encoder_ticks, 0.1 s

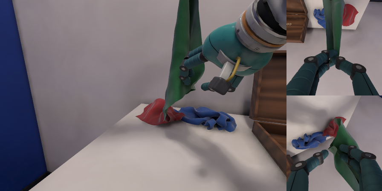R joints 100 49 -89 119 30 -58 35, 530 22 182, 75 40 -53, -12 87 48, 24, tips 0 -22 145, 12 20 147, -12 20 147. L joints 138 50 -94 86 -85 75 154, 568 62 428, 66 -1 -75, 2 100 1, 0, tips 0 -1 143, 12 -1 146, -12 -1 147. Torso joints 482. Base. Head 20 14. Camera 196 32 227, 91 33 -25, 34 -94 0
3191,2603,1032,3405,2392,1385,2442,24,0,-22,145,12,20,147,-12,20,147,3615,2616,976,3024,1077,2897,3803,0,0,-1,143,12,-1,146,-12,-1,147,482,0,0,2048,2277,2211

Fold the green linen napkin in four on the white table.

3190,2601,1032,3404,2390,1385,2443,22,0,-20,146,12,19,147,-12,19,147,3615,2616,976,3024,1077,2897,3804,0,0,-18,132,12,17,136,-12,18,137,482,0,0,2048,2277,2211
